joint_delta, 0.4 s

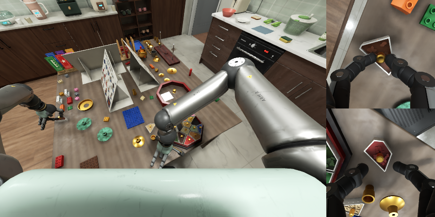R joints 87 6 -116 124 -68 -17 55, 279 -11 75, -2 1 -100, -87 49 2, 36, tips 0 -28 145, 23 98 133, 0 26 146, -23 103 129. L joints 80 59 -125 37 -47 21 -137, 510 744 46, 12 16 -98, 76 -65 -2, 11, tips 0 15 146, 23 -99 133, 0 -13 148, -23 -103 129. Torso joints 785. Base. Head 0 56. Camera 126 3 720, 56 0 -83, 0 -100 0

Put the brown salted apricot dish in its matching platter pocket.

R500500500501500499501501t500500500i500503497m500500500r500500500 L526515498523483487492489t500488494i500506504m500519491r500509508 B500500500 E501499
